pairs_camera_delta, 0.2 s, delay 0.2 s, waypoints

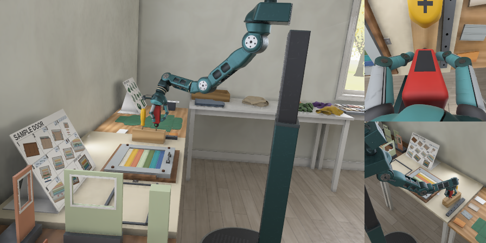R -144 -15 1850, -7 97 25, 60 -16 79, 42, tips 0 -34 152, 28 16 153, -19 11 152. Base. Camera 1379, 7 -97 -24

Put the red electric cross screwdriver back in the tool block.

position x=+0 y=+0 z=+0 grip=+22 thumb thumb_x=+0 thumb_y=-12 thumb_z=+0 index index_x=+9 index_y=+5 index_z=-1 middle middle_x=-16 middle_y=+9 middle_z=+0 | base forward=+0 left=+0 turn_left=+0.0
